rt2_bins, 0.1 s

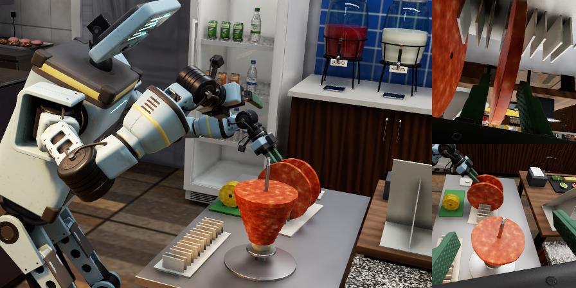R 538 -232 514, 40 81 -43, 90 -26 36, 110. L 665 350 170, 65 -27 -71, 40 92 1, 32. Base. Camera 641 -1656 869, -10 95 -30, 99 12 5

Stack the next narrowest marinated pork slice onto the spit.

0 128 128 128 128 128 128 0 128 128 128 128 128 128 255 128 128 128
